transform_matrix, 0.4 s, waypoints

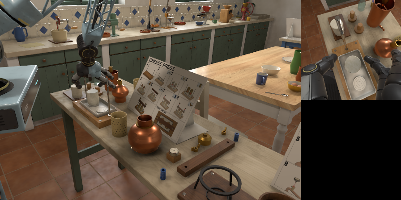R 362 475 140, -1 56 -83, 100 0 -1, 81, tips 0 -53 176, 30 117 163, 0 51 178, -30 119 162. Camera 336 -713 580, 26 87 -42, 96 -28 0
matrix: 0.012 1.000 -0.010 0.362 0.830 -0.004 0.558 0.475 0.557 -0.015 -0.830 0.140; gripper: 0.081; thumb: 0.000 -0.053 0.176; index: 0.030 0.117 0.163; middle: 0.000 0.051 0.178; ring: -0.030 0.119 0.162

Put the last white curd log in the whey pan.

matrix: 0.125 0.990 0.062 0.309 0.844 -0.139 0.518 0.594 0.522 -0.012 -0.853 0.211; gripper: 0.082; thumb: 0.000 -0.054 0.176; index: 0.030 0.124 0.157; ring: -0.030 0.124 0.157
